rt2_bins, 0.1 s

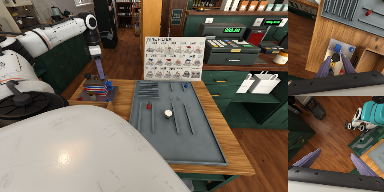R 360 -421 419, 0 0 -100, 0 100 0, 128. L 270 686 150, 0 0 -100, -22 -98 0, 45. Base. Head 54 41. Camera 119 68 505, 44 61 -66, 81 -59 0

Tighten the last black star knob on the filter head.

0 128 128 128 128 128 128 0 128 128 128 128 128 150 246 128 128 128 128 128
